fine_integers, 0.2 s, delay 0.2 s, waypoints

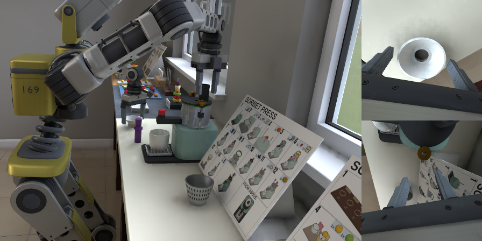R 463 -51 276, 0 0 -100, 95 33 0, 50. L 262 378 37, -1 0 -100, -76 -64 1, 106. Base. Camera 142 -1063 497, 22 93 -30, 97 -21 8
46346,-5137,27564,18229,25544,-2,5048,26212,37780,3712,28445,-13228,-102,10612,0,0,0

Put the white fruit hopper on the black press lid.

46015,-13730,26038,18190,25585,-53,5047,26205,37766,3736,28423,-13328,-80,7811,-15,2,1
